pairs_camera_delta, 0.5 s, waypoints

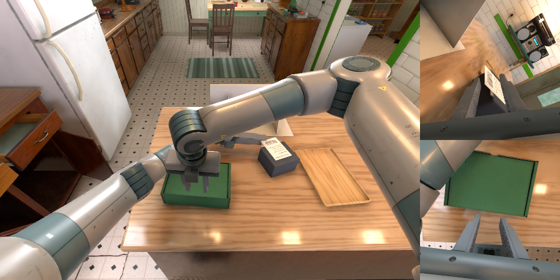R -40 143 581, 1 61 79, 100 6 -6, 42. L 219 -1 819, 99 8 13, 15 -35 -92, 42. Base. Camera 660, 0 -71 -70

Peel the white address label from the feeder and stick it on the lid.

R: position x=+0 y=+0 z=+0 | L: position x=+16 y=-2 z=+0 rotation rx=+0.0 ry=-0.2 rz=+0.0 | base forward=+0 left=+0 turn_left=+0.0
